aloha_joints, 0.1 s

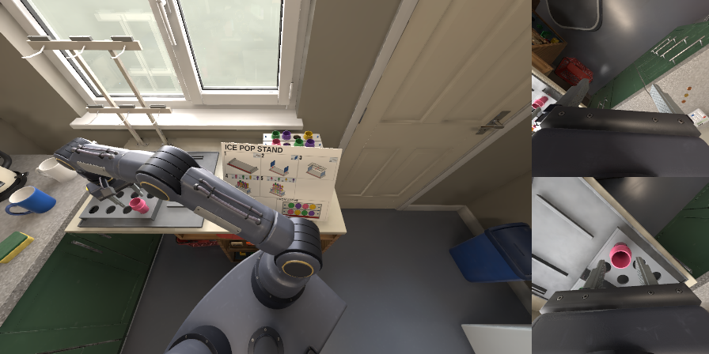R joints -34 70 -19 38 0 82 26, 601 65 129, -1 0 -100, 0 100 0, 52. L joints 28 1 2 81 -18 89 -28, 343 465 321, 0 0 -100, 0 100 0, 110. Torso joints 581. Base. Head -45 53. Camera 26 -50 688, 43 -43 -79, -70 -71 0
[0.490, 0.014, 0.032, 1.409, -0.313, 1.560, -0.480, 1.00, -0.597, 1.229, -0.336, 0.670, 0.006, 1.423, 0.454, 0.48, 0.581, 0.000, 0.000, 0.000, -0.780, 0.918]

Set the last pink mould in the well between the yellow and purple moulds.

[0.490, 0.014, 0.032, 1.409, -0.313, 1.560, -0.480, 1.00, -0.591, 1.247, -0.333, 0.707, 0.006, 1.365, 0.454, 0.48, 0.582, 0.000, 0.000, 0.000, -0.778, 0.918]
